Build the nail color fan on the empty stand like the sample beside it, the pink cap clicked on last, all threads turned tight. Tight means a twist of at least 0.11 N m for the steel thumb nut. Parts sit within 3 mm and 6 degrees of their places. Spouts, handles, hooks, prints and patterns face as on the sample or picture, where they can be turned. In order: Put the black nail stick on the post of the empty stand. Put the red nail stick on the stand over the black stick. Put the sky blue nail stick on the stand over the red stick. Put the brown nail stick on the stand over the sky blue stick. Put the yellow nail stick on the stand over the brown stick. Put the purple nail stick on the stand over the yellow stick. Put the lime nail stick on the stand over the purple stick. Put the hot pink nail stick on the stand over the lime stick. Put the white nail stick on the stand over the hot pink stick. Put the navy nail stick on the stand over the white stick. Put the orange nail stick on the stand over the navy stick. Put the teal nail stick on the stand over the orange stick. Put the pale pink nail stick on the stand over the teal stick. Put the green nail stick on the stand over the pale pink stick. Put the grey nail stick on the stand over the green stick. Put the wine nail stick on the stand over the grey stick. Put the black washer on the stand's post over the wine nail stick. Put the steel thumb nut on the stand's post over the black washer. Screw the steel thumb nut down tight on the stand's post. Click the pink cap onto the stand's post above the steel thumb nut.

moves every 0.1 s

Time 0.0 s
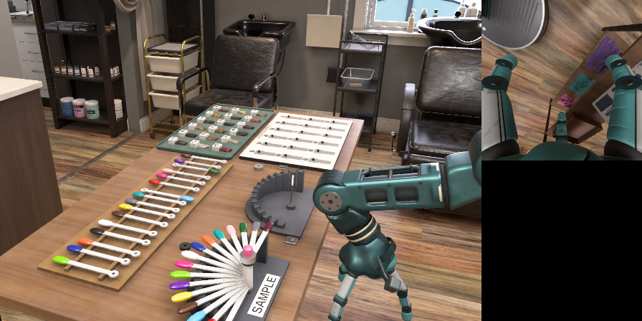C524 R556650417500600500405500532148t500416653i573542653m427542653e597566402

hold
R498500501501500504500t500506500i495497500m505497500
R496499502504500510500t500512500i490494500m510494500
R498494501506499515500t500511500i490494500m510494500
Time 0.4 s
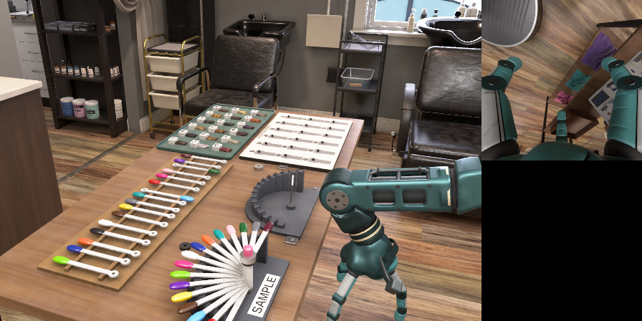C524 R555649418491600503406490532133t500425653i565537653m435537653e601569401

R501486499507497518500t500509500i491495500m509495500
R504480498508496520500t500506500i491495500m509495500
R505468498510493521500t500505500i491495500m509495500
R505454498511489521500t500505500i491495500m509495500
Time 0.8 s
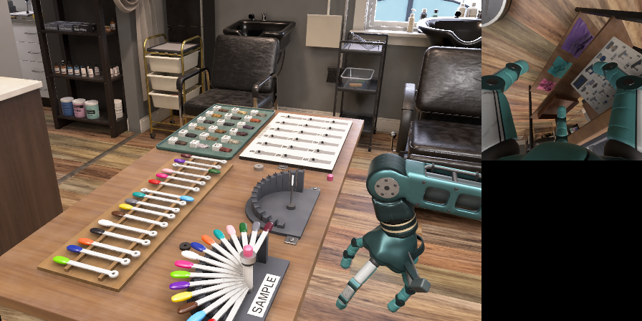C524 R556638417462592513411460521111t500434653i554531653m446531653e622577393

R505444499513484519500t500507500i491495500m509495500
R503440499516480517500t500508500i490494500m510494500
R497439501519476513500t500508500i490494500m510494500
R490440503521473509500t500508500i490494500m510494500
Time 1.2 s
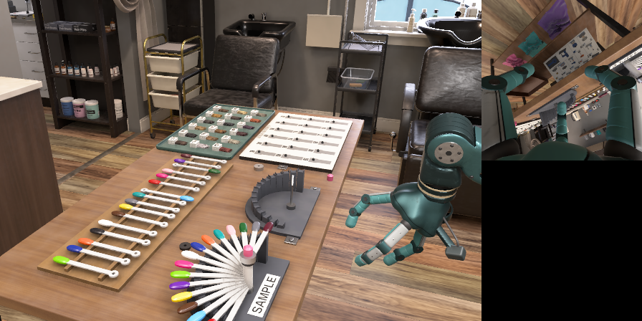C524 R556612417438577517421441482087t500443653i542525653m458525653e637579388

R480444507522472504500t500508500i490494500m510494500
R470450510523471499500t500508500i489494500m511494500
R460457514522471493500t500510500i489494500m511494500
R454465515520471486500t500512500i489493500m511493500
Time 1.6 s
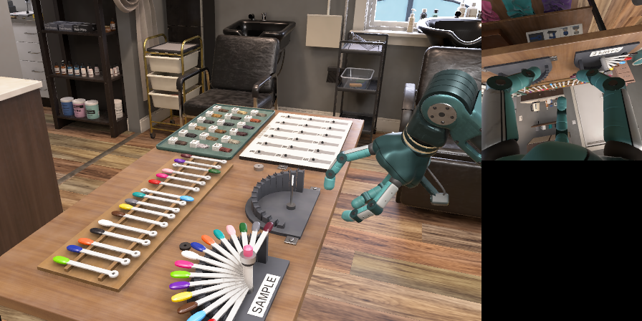C524 R542593422435575513437457435059t500455653i530517653m470517653e627578390

R454476515516473480500t500512500i489493500m511493500
R458487513511476477500t500513499i488493499m512493499
R467495510507482479500t500513499i494497499m506497499
R479498507504489485500t500513500i495497500m505497500
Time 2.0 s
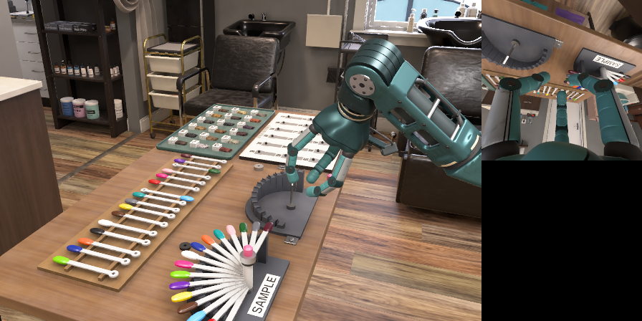C524 R527588427457590508452485413031t500471652i519511652m481511652e600569395

R490499503502494491500t500512500
Rt500502499i494497498m506497498
Rt500509496i485492493m515492493
Rt500501500i499499499m501499499
